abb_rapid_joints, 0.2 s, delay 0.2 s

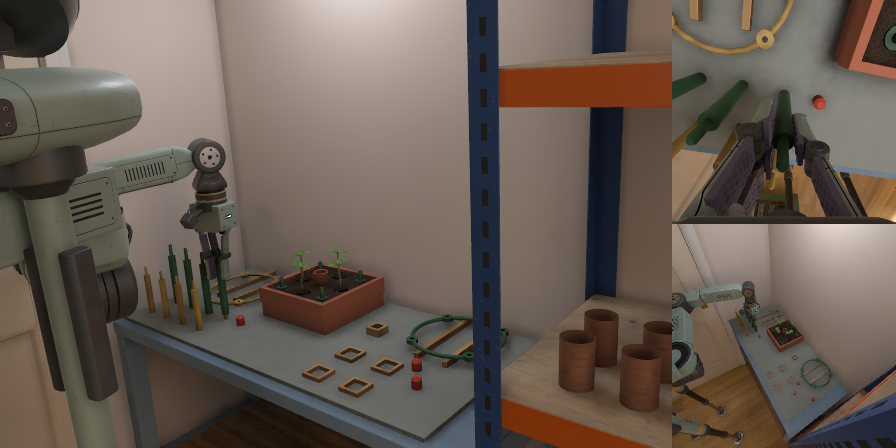R joints -74 100 81 108 77 95 147, 670 149 121, 0 0 -100, -4 -100 0, 15. Torso joints 618. Base. Camera -314 -734 543, 83 50 -25, 50 -87 -7
MoveAbsJ [-73.6,100.2,80.9,107.8,77.3,95.4,146.6], vmax, fine, tool0;
g_MoveTo 14.6;
Set_torso [618.3];
Set_base [0.0,0.0,0.0];

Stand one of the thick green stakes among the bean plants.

MoveAbsJ [-69.4,104.9,76.2,102.6,72.1,99.7,145.7], vmax, fine, tool0;
g_MoveTo 10.1;
Set_base [-0.1,0.0,0.0];
